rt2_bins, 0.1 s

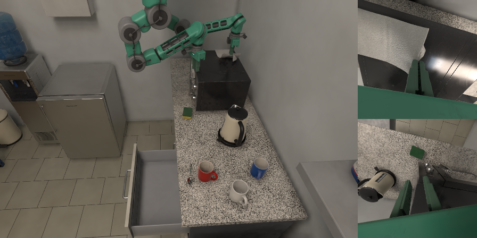R 215 -190 1266, 0 0 -100, -44 90 0, 28. L 503 63 1237, 0 8 -100, 0 -100 -8, 2. Base. Camera 29 -1355 1953, 5 73 -69, 100 -6 1

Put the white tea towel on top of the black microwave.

0 128 128 128 128 128 128 187 128 111 128 129 128 128 252 128 128 128
